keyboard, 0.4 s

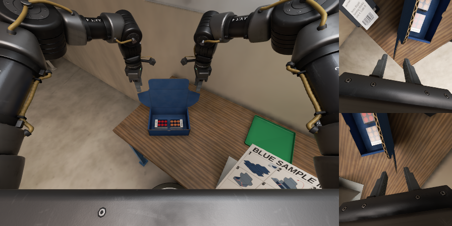R 149 455 506, 0 100 -2, -1 2 100, 40. L -159 456 503, 0 100 -1, 1 -1 -100, 39. Base. Head 0 54. Camera 712, 0 81 59, 100 0 0

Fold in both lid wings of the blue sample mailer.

R> d2 f14 x7 L> d2 f14 x6
